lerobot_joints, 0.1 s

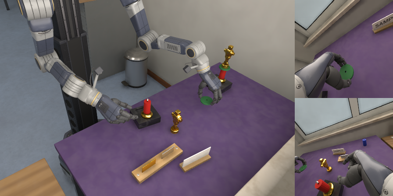R joints 18 -15 -9 110 44 -46 14, 454 -112 141, 31 77 -56, 93 -38 0, 26, tips 15 18 124, 15 75 126, 6 44 74, -10 40 66, -21 39 60. L joints 26 29 -31 75 10 -64 7, 602 239 83, 0 1 -100, -100 -3 -1, 50, tips 15 -13 125, 24 -79 126, 6 -79 125, -10 -41 57, -21 -41 52. Torso joints 665. Base. Camera 910 -579 774, -48 59 -65, 75 66 5
{"right_j1.pos": 18.3, "right_j2.pos": -15.1, "right_j3.pos": -8.6, "right_j4.pos": 109.5, "right_j5.pos": 44.1, "right_j6.pos": -46.4, "right_j7.pos": 14.4, "right_grip.pos": 27, "right_thumb_x.pos": 15.0, "right_thumb_y.pos": 18.4, "right_thumb_z.pos": 123.9, "right_index_x.pos": 15.3, "right_index_y.pos": 75.5, "right_index_z.pos": 125.9, "right_middle_x.pos": 6.2, "right_middle_y.pos": 43.5, "right_middle_z.pos": 74.1, "right_ring_x.pos": -10.0, "right_ring_y.pos": 40.0, "right_ring_z.pos": 66.1, "right_little_x.pos": -21.1, "right_little_y.pos": 38.8, "right_little_z.pos": 59.6, "left_j1.pos": 25.9, "left_j2.pos": 29.4, "left_j3.pos": -31.0, "left_j4.pos": 75.2, "left_j5.pos": 10.3, "left_j6.pos": -63.5, "left_j7.pos": 6.7, "left_grip.pos": 52, "left_thumb_x.pos": 15.2, "left_thumb_y.pos": -13.4, "left_thumb_z.pos": 124.7, "left_index_x.pos": 23.7, "left_index_y.pos": -78.5, "left_index_z.pos": 125.8, "left_middle_x.pos": 6.1, "left_middle_y.pos": -78.9, "left_middle_z.pos": 125.3, "left_ring_x.pos": -10.1, "left_ring_y.pos": -40.6, "left_ring_z.pos": 56.6, "left_little_x.pos": -21.5, "left_little_y.pos": -41.1, "left_little_z.pos": 51.6, "t1.pos": 665.2, "forward.pos": 0.0, "left.pos": 0.0, "turn_left.pos": 0.0}

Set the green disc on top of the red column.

{"right_j1.pos": 19.6, "right_j2.pos": -12.9, "right_j3.pos": -6.5, "right_j4.pos": 108.4, "right_j5.pos": 44.2, "right_j6.pos": -48.1, "right_j7.pos": 14.3, "right_grip.pos": 27, "right_thumb_x.pos": 14.8, "right_thumb_y.pos": 18.3, "right_thumb_z.pos": 123.9, "right_index_x.pos": 15.2, "right_index_y.pos": 75.3, "right_index_z.pos": 125.9, "right_middle_x.pos": 6.1, "right_middle_y.pos": 43.6, "right_middle_z.pos": 74.4, "right_ring_x.pos": -10.1, "right_ring_y.pos": 40.1, "right_ring_z.pos": 66.2, "right_little_x.pos": -20.9, "right_little_y.pos": 38.7, "right_little_z.pos": 59.6, "left_j1.pos": 24.8, "left_j2.pos": 25.9, "left_j3.pos": -32.5, "left_j4.pos": 83.7, "left_j5.pos": 10.5, "left_j6.pos": -68.5, "left_j7.pos": 5.6, "left_grip.pos": 37, "left_thumb_x.pos": 16.1, "left_thumb_y.pos": -28.7, "left_thumb_z.pos": 123.1, "left_index_x.pos": 22.9, "left_index_y.pos": -70.7, "left_index_z.pos": 125.1, "left_middle_x.pos": 6.1, "left_middle_y.pos": -72.2, "left_middle_z.pos": 124.0, "left_ring_x.pos": -10.1, "left_ring_y.pos": -42.5, "left_ring_z.pos": 55.8, "left_little_x.pos": -21.1, "left_little_y.pos": -41.2, "left_little_z.pos": 51.3, "t1.pos": 665.3, "forward.pos": 0.0, "left.pos": -0.2, "turn_left.pos": 0.0}
